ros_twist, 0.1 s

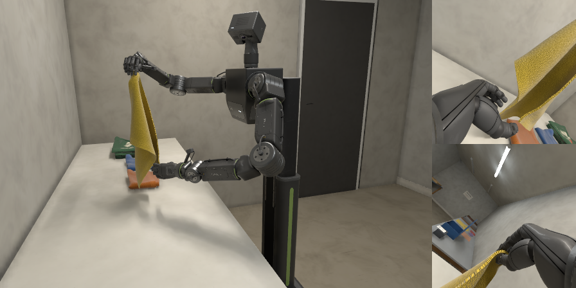R 554 -58 1362, 20 68 -70, 6 71 70, 0, tips 12 33 104, 18 44 106, 3 41 106, -11 38 102, -23 40 92. L 472 40 984, 9 -99 -14, -100 -9 -1, 40, tips 13 -13 105, 18 -66 105, 3 -65 105, -10 -66 103, -23 -67 92. Base. Camera 589 1270 1372, -27 -93 -24, -96 28 -2

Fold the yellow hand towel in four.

right_twist: {linear: {x: -0.002, y: -0.004, z: 0.000}, angular: {x: 0.00, y: 0.00, z: 0.00}}
right_gripper: {position: 0.000}
right_thumb: {thumb_x: 0.000, thumb_y: 0.000, thumb_z: 0.000}
right_index: {index_x: 0.000, index_y: 0.000, index_z: 0.000}
right_middle: {middle_x: 0.000, middle_y: 0.000, middle_z: 0.000}
right_ring: {ring_x: 0.000, ring_y: 0.000, ring_z: 0.000}
right_little: {little_x: 0.000, little_y: 0.000, little_z: 0.000}
left_twist: {linear: {x: -0.008, y: -0.044, z: -0.013}, angular: {x: 0.00, y: 0.00, z: 0.00}}
left_gripper: {position: 0.041}
left_thumb: {thumb_x: 0.000, thumb_y: 0.000, thumb_z: 0.000}
left_index: {index_x: 0.000, index_y: 0.000, index_z: 0.000}
left_middle: {middle_x: 0.000, middle_y: 0.000, middle_z: 0.000}
left_ring: {ring_x: 0.000, ring_y: 0.000, ring_z: 0.000}
left_little: {little_x: 0.000, little_y: 0.000, little_z: 0.000}
cmd_vel: {linear: {x: 0.000, y: 0.000}, angular: {z: 0.00}}
